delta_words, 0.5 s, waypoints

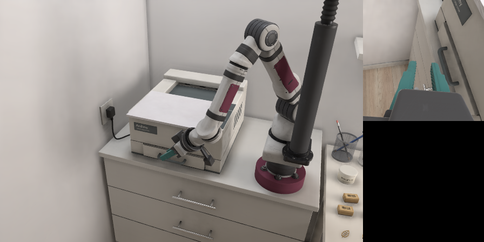R -46 649 880, -50 70 51, 60 -13 79, 23. Camera 779, 0 51 86, 100 0 0

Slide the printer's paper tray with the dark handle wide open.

R right 25 down 58 away 54 tipaway 20 ccw 17 tipright 8
